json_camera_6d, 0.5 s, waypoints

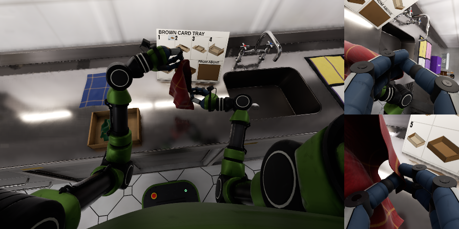R 105 -111 778, -59 -47 65, 78 -55 31, 0, tips 0 -6 146, 12 5 147, -12 3 148. L 27 -206 578, 65 -25 72, 57 -47 -68, 0, tips 0 5 146, 12 0 146, -12 -5 148. Base. Camera 813, 0 -48 -88
{"right": {"position": [0.105, -0.111, 0.778], "rotation": [-0.213, -0.690, -0.691, 0.780, -0.546, 0.306], "gripper": 0.000, "thumb": [0.000, -0.006, 0.146], "index": [0.012, 0.005, 0.147], "middle": [-0.012, 0.003, 0.148]}, "left": {"position": [0.027, -0.206, 0.578], "rotation": [-0.507, -0.847, 0.161, 0.567, -0.469, -0.678], "gripper": 0.000, "thumb": [0.000, 0.005, 0.146], "index": [0.012, 0.000, 0.146], "middle": [-0.012, -0.005, 0.148]}, "base": [0.000, 0.000, 0.000]}

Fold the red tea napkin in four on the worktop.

{"right": {"position": [0.106, -0.123, 0.757], "rotation": [-0.214, -0.690, -0.691, 0.780, -0.547, 0.305], "gripper": 0.000, "thumb": [0.000, 0.009, 0.139], "index": [0.012, -0.007, 0.142], "middle": [-0.012, -0.011, 0.141]}, "left": {"position": [0.027, -0.206, 0.579], "rotation": [-0.507, -0.847, 0.161, 0.568, -0.469, -0.677], "gripper": 0.000, "thumb": [0.000, -0.009, 0.138], "index": [0.012, 0.010, 0.141], "middle": [-0.012, 0.010, 0.141]}, "base": [0.000, 0.000, 0.000]}
